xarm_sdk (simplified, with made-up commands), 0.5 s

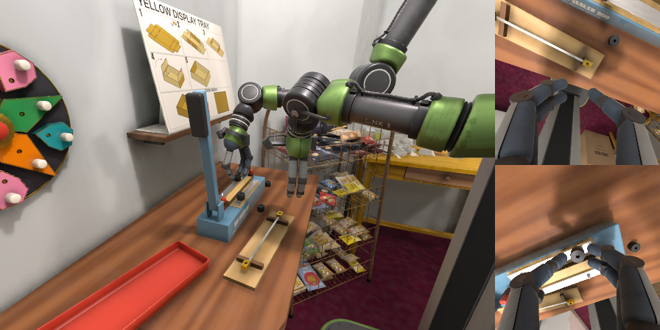R 566 -44 86, -1 -5 -100, -31 -95 5, 30, tips 0 -24 145, 12 23 147, -12 22 146. L 371 58 118, 0 0 -100, 26 -97 0, 30, tips 0 24 145, 12 -23 146, -12 -23 146. Base. Camera 296 620 382, 31 -88 -35, -94 -34 2
right.set_servo_cartesian([565.7, -43.9, 85.9, 177.1, -0.2, -18.2])
right.set_gripper_position(199)
right.move_thumb(0.0, -24.0, 145.2)
right.move_index(11.5, 22.9, 146.6)
right.move_middle(-11.5, 22.5, 146.2)
left.set_servo_cartesian([370.7, 58.4, 117.7, -179.9, 0.0, 15.0])
left.set_gripper_position(202)
left.move_thumb(0.0, 24.0, 144.8)
left.move_index(11.5, -23.1, 146.5)
left.move_middle(-11.5, -23.0, 146.2)
base.move(0.0, 0.0, 0.0)

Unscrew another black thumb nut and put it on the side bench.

right.set_servo_cartesian([565.6, -44.0, 85.7, 177.1, -0.2, -18.2])
right.set_gripper_position(118)
right.move_thumb(0.0, -19.8, 145.3)
right.move_index(11.5, 15.0, 146.7)
right.move_middle(-11.5, 12.7, 146.4)
left.set_servo_cartesian([370.6, 58.3, 117.7, -179.8, 0.0, 15.0])
left.set_gripper_position(200)
left.move_thumb(0.0, 24.0, 144.7)
left.move_index(11.5, -23.2, 146.4)
left.move_middle(-11.5, -23.1, 146.1)
